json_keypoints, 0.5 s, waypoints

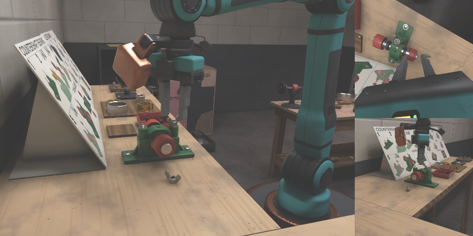R 596 272 129, 0 0 -100, -71 70 0, 36. Camera 690 877 310, -16 -94 -30, -99 16 3
{"arm": {"points": [595.5, 272.3, 248.6, 616.0, 252.3, 128.7, 575.9, 291.6, 128.4]}}

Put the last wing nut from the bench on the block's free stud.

{"arm": {"points": [604.1, 325.8, 215.0, 632.5, 326.3, 95.1, 576.3, 325.8, 95.0]}}
